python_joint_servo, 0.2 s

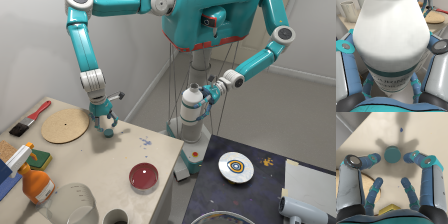R joints 17 101 -50 95 -79 55 -143, 303 -618 76, 0 1 -100, 80 -60 0, 54, tips 0 -34 123, 34 0 123, 0 34 123, -34 0 123. L joints 69 0 -88 66 -120 -2 -35, 395 -277 126, 11 -96 -27, -68 -27 68, 102, tips 0 58 123, 58 0 123, 0 -58 124, -58 0 124. Torso joints 584. Camera 953 -634 760, -64 29 -72, 40 92 2
right.servo_j([0.289, 1.763, -0.873, 1.657, -1.384, 0.967, -2.497])
right.gripper.move(0.054)
right.move_thumb(0.000, -0.034, 0.123)
right.move_index(0.034, 0.000, 0.123)
right.move_middle(0.000, 0.034, 0.123)
right.move_ring(-0.034, 0.000, 0.123)
left.servo_j([1.205, -0.003, -1.530, 1.156, -2.099, -0.029, -0.609])
left.gripper.move(0.102)
left.move_thumb(0.000, 0.058, 0.123)
left.move_index(0.058, 0.000, 0.123)
left.move_middle(0.000, -0.058, 0.124)
left.move_ring(-0.058, 0.000, 0.124)
torso.move(0.584)

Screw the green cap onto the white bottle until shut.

right.servo_j([0.285, 1.717, -0.883, 1.632, -1.420, 0.954, -2.486])
right.move_middle(0.000, 0.033, 0.123)
left.servo_j([1.205, -0.002, -1.529, 1.158, -2.099, -0.028, -0.609])
left.gripper.move(0.087)
left.move_thumb(0.000, 0.033, 0.122)
left.move_index(0.019, 0.000, 0.119)
left.move_middle(0.000, -0.018, 0.118)
left.move_ring(-0.018, 0.000, 0.118)
